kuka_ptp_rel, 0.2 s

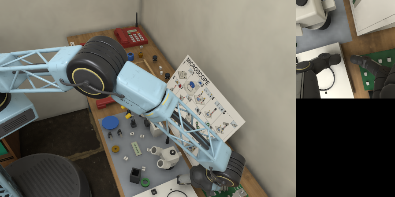R joints 63 63 0 67 14 65 -30, 474 -661 32, 9 32 -94, 77 -63 -14, 20, tips 0 -23 158, 30 125 157, 0 21 160, -30 126 155. Torso joints 492. Base. Camera 21 -802 933, 51 46 -72, 70 -71 5

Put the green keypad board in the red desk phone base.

PTP_REL {A1 -0.62, A2 0.06, A3 0.08, A4 -0.22, A5 0.11, A6 0.01, A7 0.62}
GRIP(20.2)
SET_ring({ring_x 0.0, ring_y -1.3, ring_z 1.5})
